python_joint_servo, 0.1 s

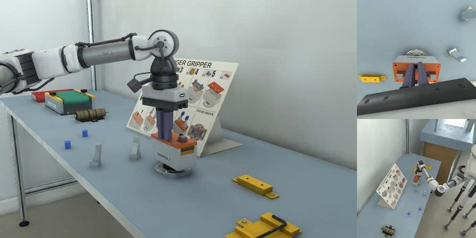R joints -66 94 79 108 -97 -99 121, 701 95 901, 1 0 -100, -27 96 0, 9. Torso joints 551. Base. Camera 263 -594 1141, 55 80 -24, 82 -57 0
arm.servo_j([-1.151, 1.639, 1.377, 1.893, -1.694, -1.728, 2.114])
arm.gripper.move(0.009)
torso.move(0.551)
base.move(0.000, 0.000, 0.000)

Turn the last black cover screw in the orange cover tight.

arm.servo_j([-1.150, 1.636, 1.363, 1.890, -1.697, -1.742, 2.603])
arm.gripper.move(0.000)
torso.move(0.546)
